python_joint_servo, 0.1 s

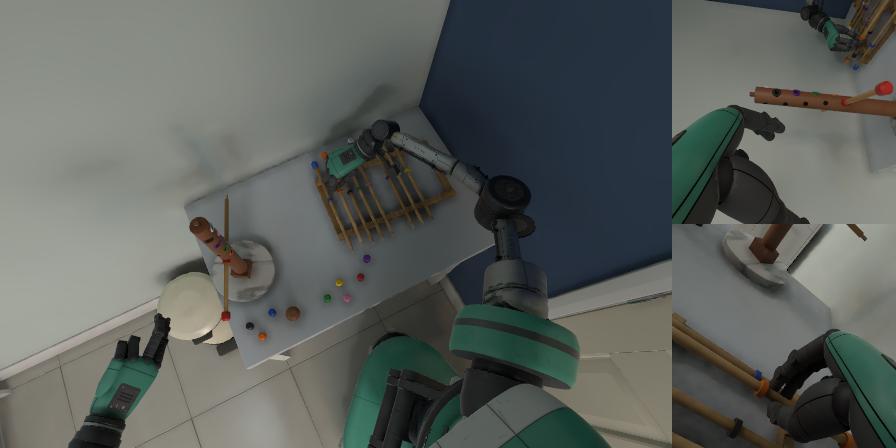R joints 17 73 -13 65 -58 63 101, 479 -534 58, 14 11 -98, 73 66 18, 7, tips 15 36 124, 24 58 126, 7 57 125, -10 41 61, -21 39 55. L joints 97 30 -80 62 -36 53 68, 667 9 322, 56 -52 -64, 42 85 -32, 96, tips 15 12 123, 23 -106 124, 6 -106 125, -10 -40 67, -22 -39 60. Torso joints 228. Base. Camera 309 -76 1079, 12 -32 -94, -94 -33 -1
right.servo_j([0.299, 1.266, -0.224, 1.136, -1.005, 1.092, 1.771])
right.gripper.move(0.007)
right.move_thumb(0.015, 0.036, 0.124)
right.move_index(0.024, 0.058, 0.126)
right.move_middle(0.007, 0.057, 0.125)
right.move_ring(-0.010, 0.041, 0.061)
right.move_little(-0.021, 0.039, 0.055)
left.servo_j([1.689, 0.526, -1.393, 1.084, -0.632, 0.923, 1.193])
left.gripper.move(0.096)
left.move_thumb(0.015, 0.012, 0.123)
left.move_index(0.023, -0.106, 0.124)
left.move_middle(0.006, -0.106, 0.125)
left.move_ring(-0.010, -0.040, 0.067)
left.move_little(-0.022, -0.039, 0.060)
torso.move(0.228)
base.move(0.000, 0.000, 0.000)

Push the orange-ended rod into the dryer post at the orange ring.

right.servo_j([0.295, 1.283, -0.218, 1.150, -0.995, 1.096, 1.784])
right.gripper.move(0.000)
right.move_thumb(0.016, 0.039, 0.123)
right.move_index(0.024, 0.056, 0.125)
right.move_middle(0.007, 0.055, 0.124)
right.move_ring(-0.010, 0.042, 0.061)
left.servo_j([1.690, 0.524, -1.394, 1.082, -0.632, 0.923, 1.193])
left.move_middle(0.005, -0.106, 0.125)
left.move_little(-0.021, -0.038, 0.060)
